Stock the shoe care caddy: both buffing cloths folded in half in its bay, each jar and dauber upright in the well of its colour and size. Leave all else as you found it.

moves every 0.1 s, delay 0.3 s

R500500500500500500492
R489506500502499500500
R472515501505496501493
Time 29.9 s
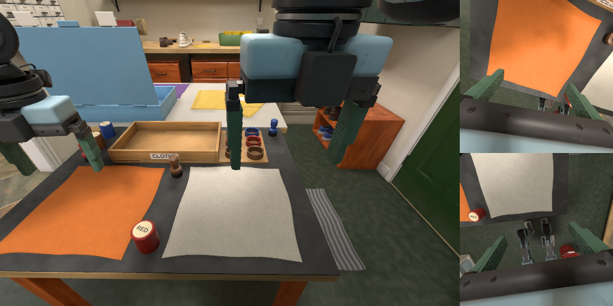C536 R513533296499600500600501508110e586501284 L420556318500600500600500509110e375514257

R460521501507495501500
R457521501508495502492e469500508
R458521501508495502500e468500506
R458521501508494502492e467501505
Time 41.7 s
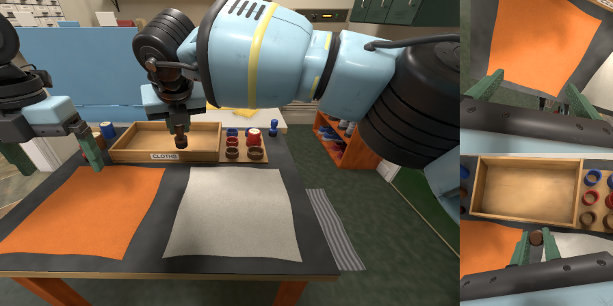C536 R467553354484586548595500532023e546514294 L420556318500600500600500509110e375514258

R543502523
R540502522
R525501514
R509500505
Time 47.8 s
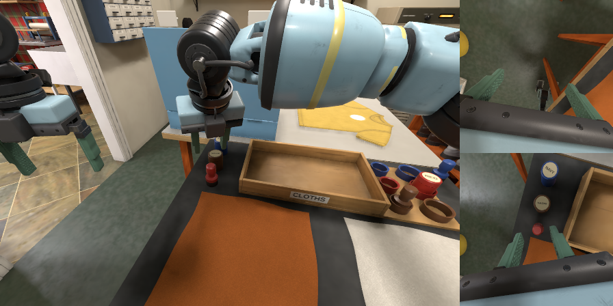C536 R486557340491594533596500527047e562511294 L420556318500600500600500509110e375514257

hold
R498516501
R497532502
R497537503
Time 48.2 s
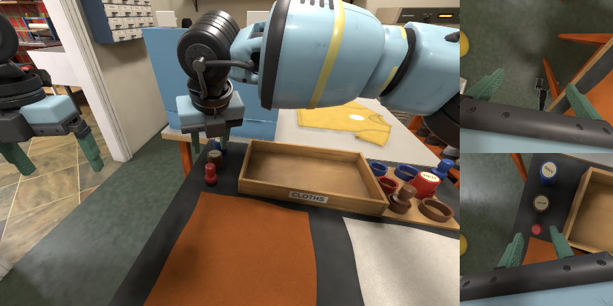C536 R486557340491594533596500527047e562512294 L420555318500600500600500509110e375514257

R498531503
R499523501
R500515500
R500506500
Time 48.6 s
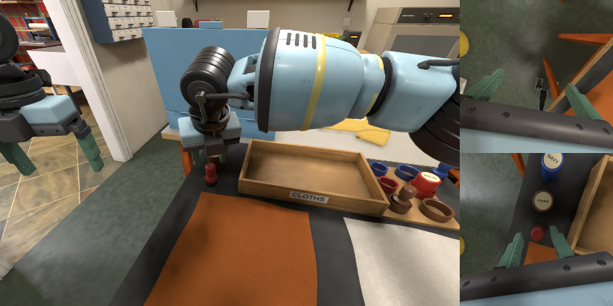C536 R485567341491594533596500527047e562517296 L420556318500600500600500509110e375514257

hold
hold
R500500499500500500465
hold
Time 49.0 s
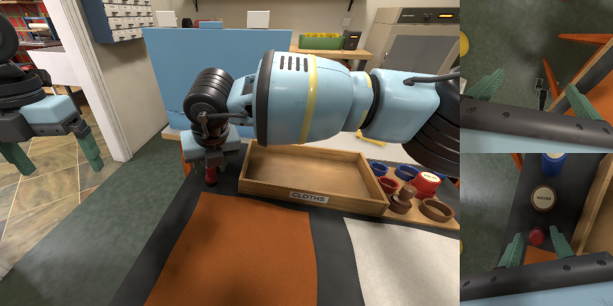C536 R485575341491594533596500527047e562520297 L420555318500600500600500509110e375514257

R500500500
hold
hold
hold
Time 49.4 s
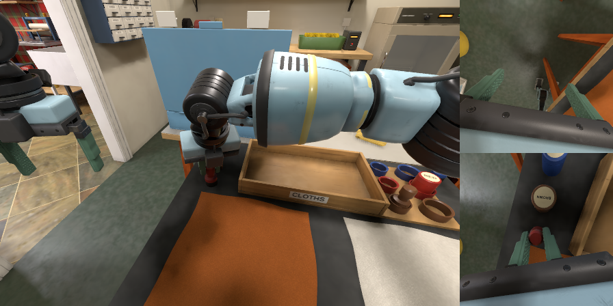C536 R485575341491594533596500527023e562520297 L420555318500600500600500509110e375514257

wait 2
R500477500
R501455500
R505446500
R513454500500501500500
R530470500500504500500e523482492
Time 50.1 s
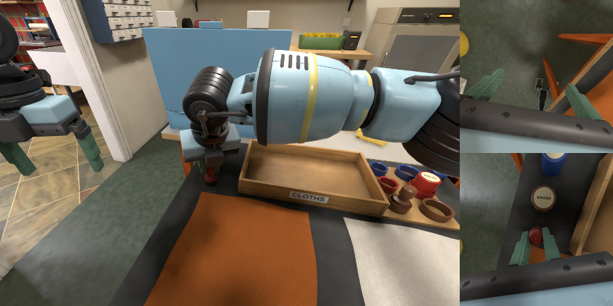C536 R485571341491594533596500527022e561519296 L420556318500600500600500509110e375514257

R546488499500507500500
R555498498500508500500
R556500497500508499500
R555501498499508499500
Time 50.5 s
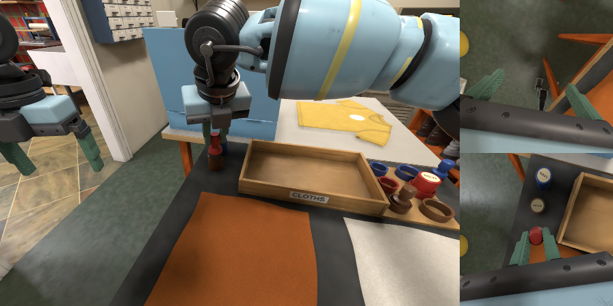C536 R491552341491594533597500525022e566510293 L420556318500600500600500509110e375514257

R554500498499508500500
R555500498500507500500e542503483
R555500498500507499500e540503481
R554501497500508499500e538505480
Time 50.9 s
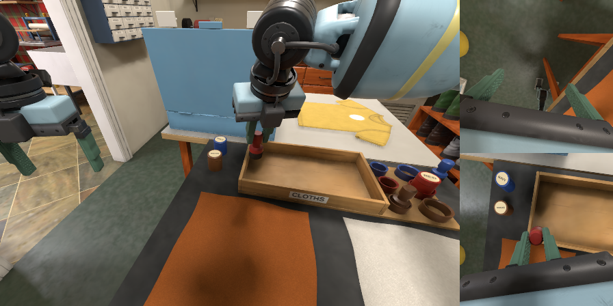C536 R514552339495594534599500513022e586510289 L420556318500600500600500509110e375514257

R554501497500508500500e536507479
R555501498499508500500e535508477
R556500498499508500500e532514479
R554500497500508500500e530519480
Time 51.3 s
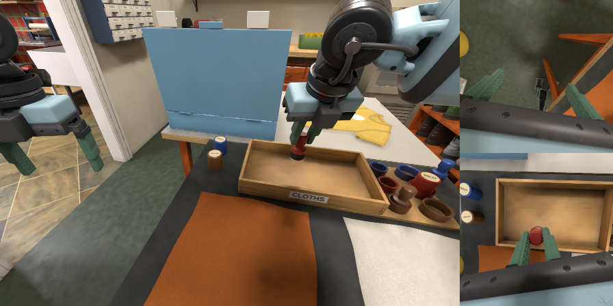C536 R538552338499594535600500502022e603512281 L420555318500600500600500509110e375514257

R555501497500508499500e528517478
R555501498500507499500e526512475
R554500498500507500500
R555500497500508500500
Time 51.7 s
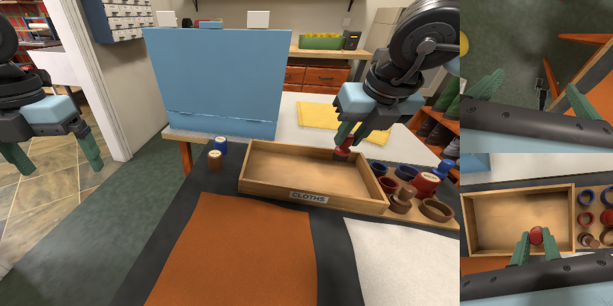C536 R561552337503594534600501491022e618518271 L420555318500600500600500509110e375514257

R551501497500508499500
R531500499
R511500500
hold
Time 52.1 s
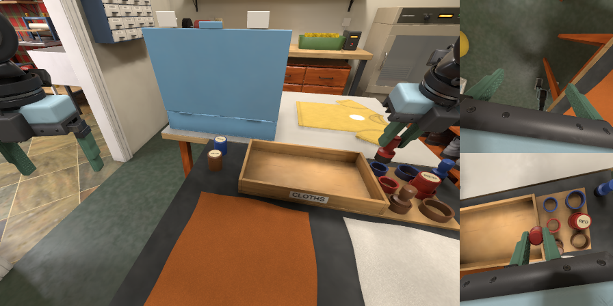C536 R582553336506594534598500481022e628523261 L420555318500600500600500509110e375514257

hold
R499512499
R498524498
R498529497
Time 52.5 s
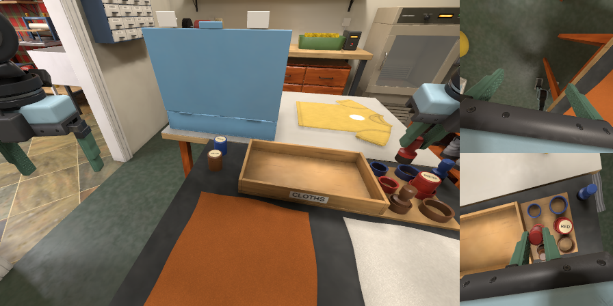C536 R593553335509594533597500476022e630525257 L420555318500600500600500509110e375514257

R498528497
R499525499e503505496
R500521500
R500518500
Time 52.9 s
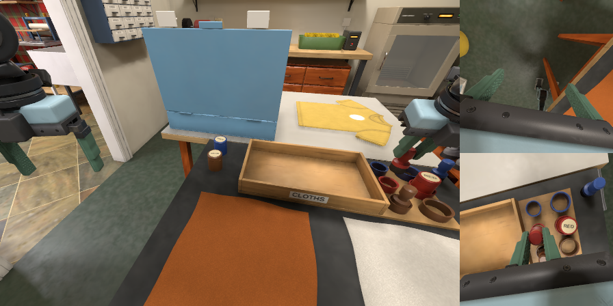C536 R592561334509594533597499476022e632528256 L420555318500600500600500509110e375514257

R500518499
R500512500
hold
hold
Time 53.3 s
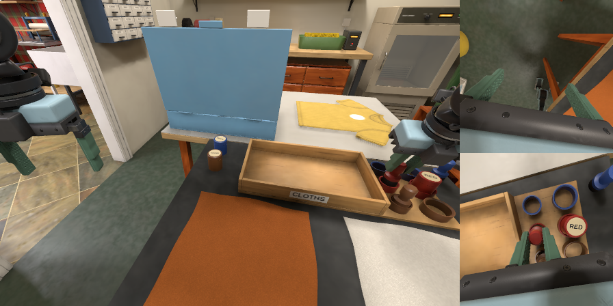C536 R592570334509594533597499476022e633530255 L420555318500600500600500509110e375514257

R500501500500500500512
hold
hold
hold
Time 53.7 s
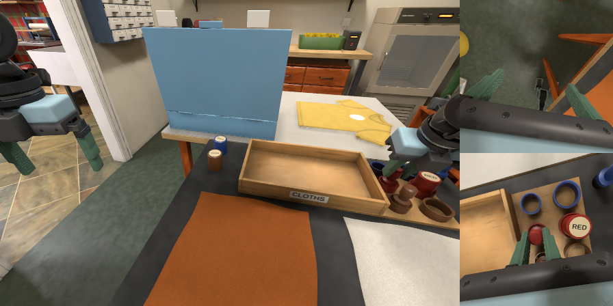C536 R592573334509594533597500476022e633531255 L420555318500600500600500509110e375514258

R500489500
R500471500
R509464502500500500503
R525473506
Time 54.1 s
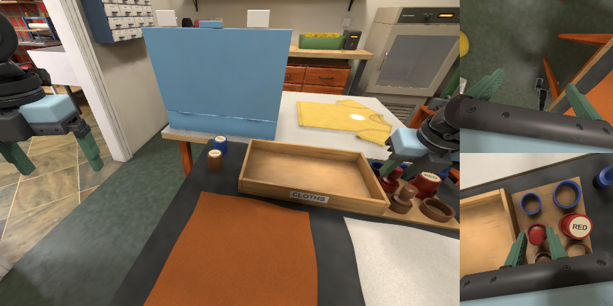C536 R592573334509594533597500476034e633531255 L420555318500600500600500509110e375514257

R539488508499500500507
R545496510e506502489
R546500510500500500510e505500490
R546500510
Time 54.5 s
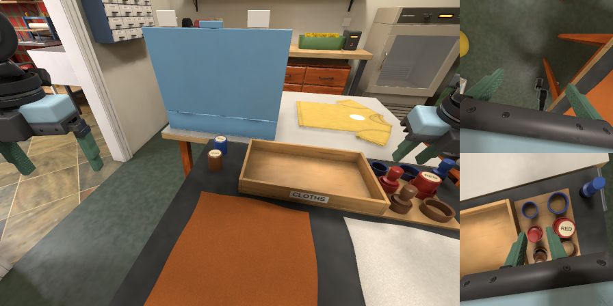C536 R597561335509594533597500476034e633528254 L420555318500600500600500509110e375514257

R547501509500501500503
R546500510
R536500508
R517500504
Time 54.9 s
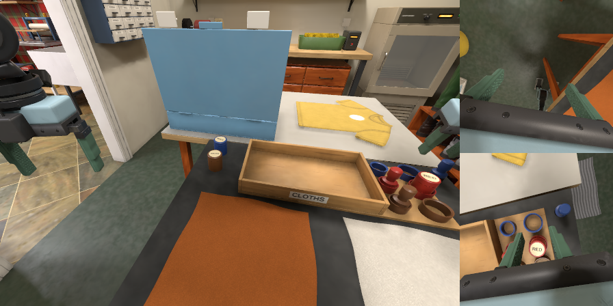C536 R617561339508594533597500476044e635530251 L420556318500600500600500509110e375514258

R503500501
hold
hold
R503522503
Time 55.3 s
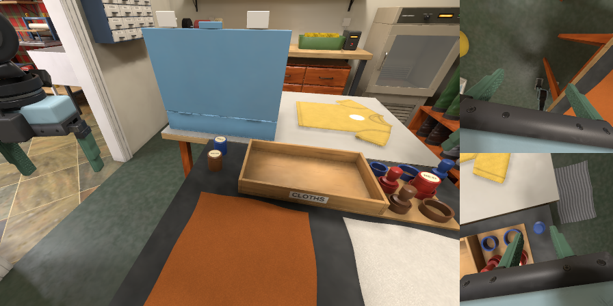C536 R631561342508594533597500476047e635530251 L420556318500600500600500509110e374514257

R505540506
R504538505
R501522502
R500509500
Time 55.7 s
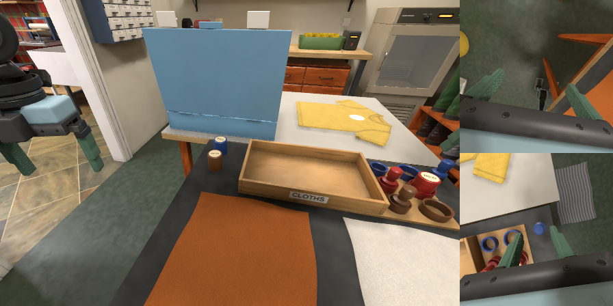C536 R631564342509594533597500475047e635531251 L420556318500600500600500509110e375514258

R500503499
hold
R500500500500500500465
hold
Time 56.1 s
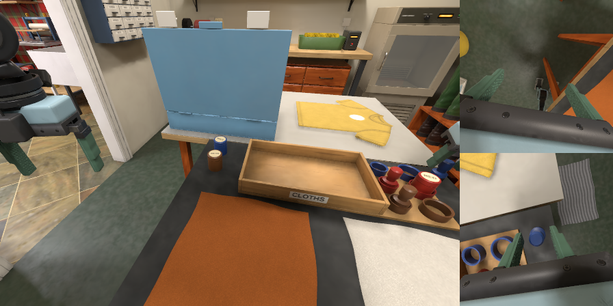C536 R632575344509594533597500475047e636534250 L420556318500600500600500509110e375514258

hold
hold
hold
hold
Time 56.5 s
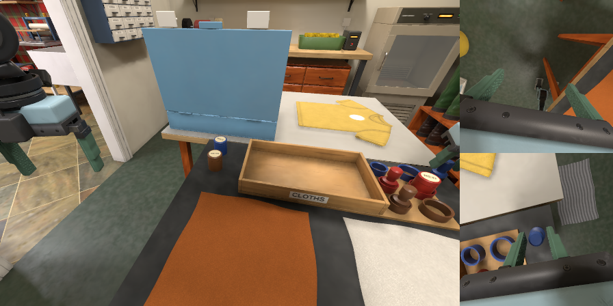C536 R632575343509594533597500475029e636534250 L420556318500600500600500509110e375514257

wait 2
R500478500
R499456500
R494447500e493480509
R487452502
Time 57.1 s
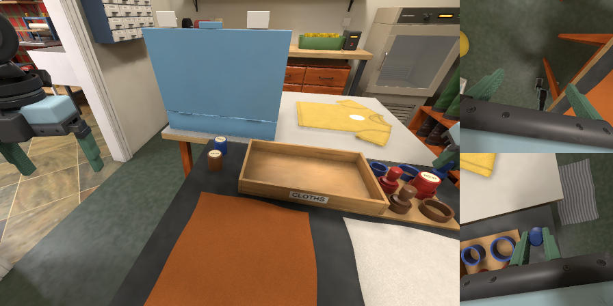C536 R632575343509594533597500475022e636534250 L420556318500600500600500509110e375514257

R472469504
R456490506
R448500508
R447502508
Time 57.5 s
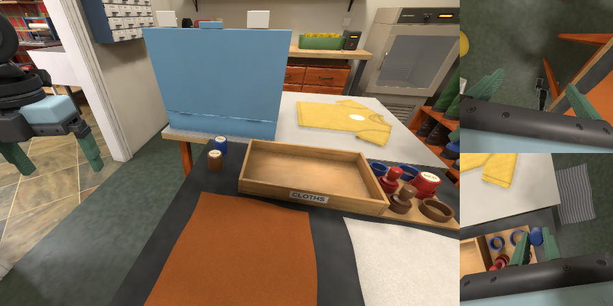C536 R629554344508594533597500475022e633527253 L420555318500600500600500509110e375514258

R447503507
R450503507e485491518
R470502504
R489500501
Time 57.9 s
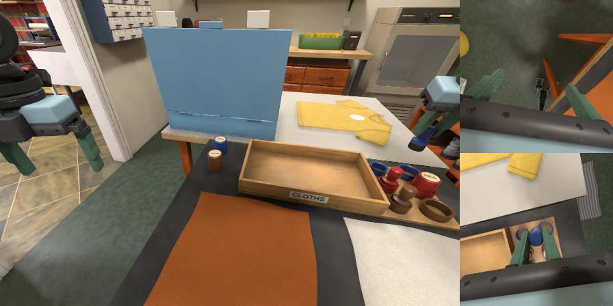C536 R607553347509594533597500475022e629525260 L420555318500600500600500509110e375514257

hold
hold
hold
hold
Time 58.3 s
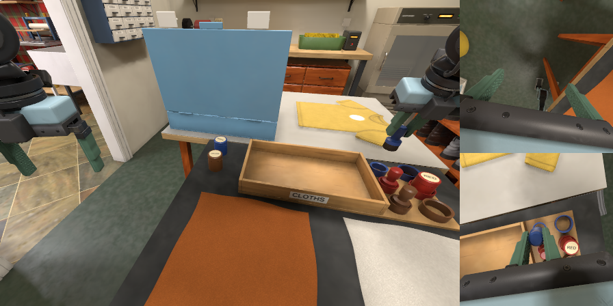C536 R596554349509594533597500475022e625523265 L420556318500600500600500509110e375514258

R501523501
R501544501
R501542500
R500527500
R500519499
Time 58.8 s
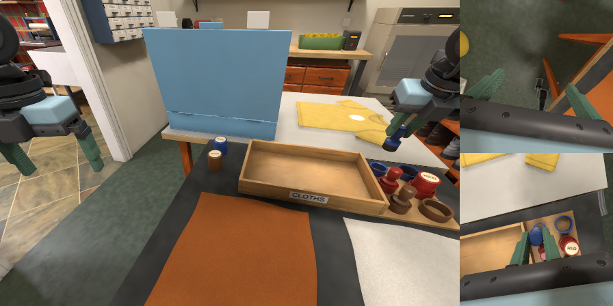C536 R596557349508594533597500475022e625524265 L420556318500600500600500509110e375514258

R500518499
R500511500
hold
hold
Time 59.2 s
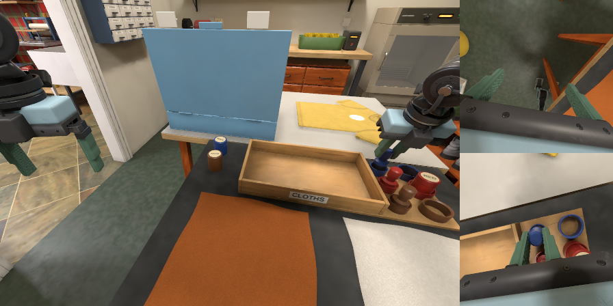C536 R596571349509594533597500475022e627529264 L420556318500600500600500509110e375514258

R500503500500499500512
hold
hold
hold
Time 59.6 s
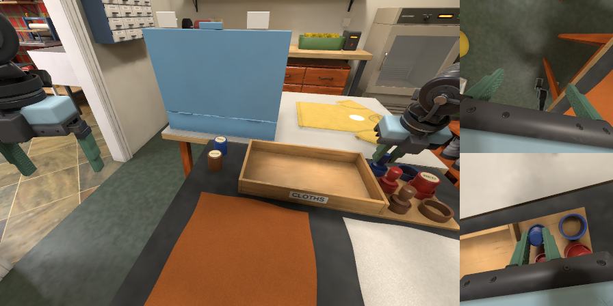C536 R596574349509594533597500475022e627530264 L420556318500600500600500509110e375514258

R499487500
R498467500
R487462501500501500503e491482507
R469476501
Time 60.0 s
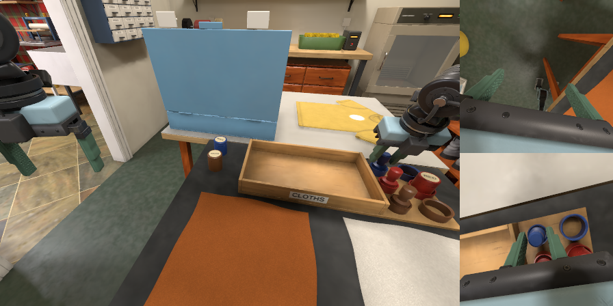C536 R596574349508594533597500476034e627531264 L420556318500600500600500509110e375514257

R455489502499500500504
R450497503
R450500502500500500503
R448501502
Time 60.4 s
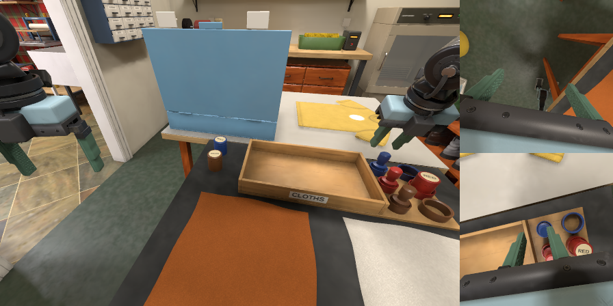C536 R590562349508594533597500475037e624525267 L420556318500600500600500509110e375514258

R448500502500500500503e472490521
R449501503
R449500503501500500503
R449501502
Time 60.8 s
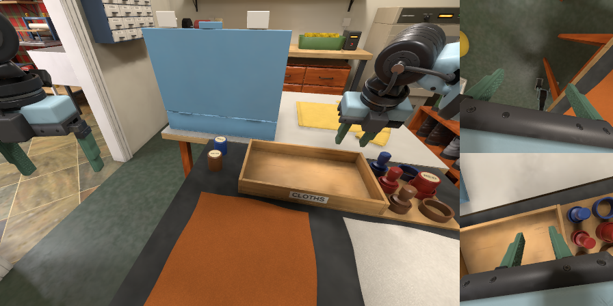C536 R568561351508594533597500476044e614522277 L420556318500600500600500509110e375514258

R449500502500500500503
R449500502
R449500502500499500503
R449501502e460496512
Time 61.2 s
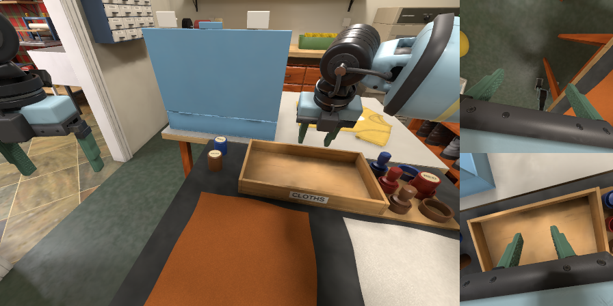C536 R546561352509594533597500475050e600519286 L420556318500600500600500509110e375514258

R448501502e456494510
R449500502
R449500502500500501505
R449500502
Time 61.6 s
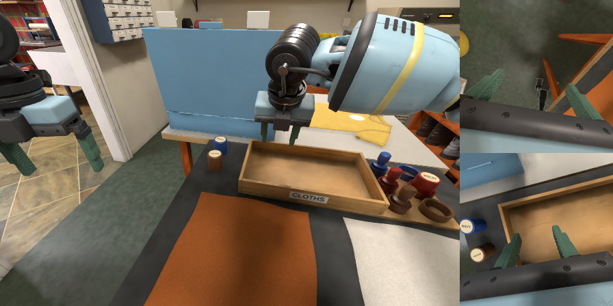C536 R524562353509594533597499476056e583517293 L420556318500600500600500509110e375514258

R449500502501500500503
R449500502501500500500
R460501501
R481500500
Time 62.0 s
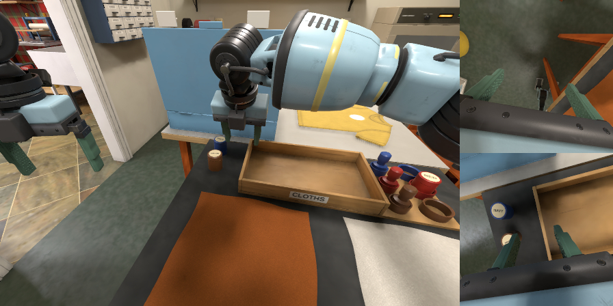C536 R502561354508594532597500476061e562517296 L420555318500600500600500509110e375514257

hold
hold
hold
hold
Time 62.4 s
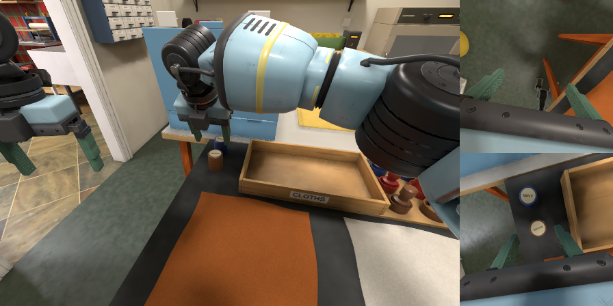C536 R486561355509594533597500476064e545518295 L420555318500600500600500509110e375514257

R501516503
R502531505
R502535505
R501527504
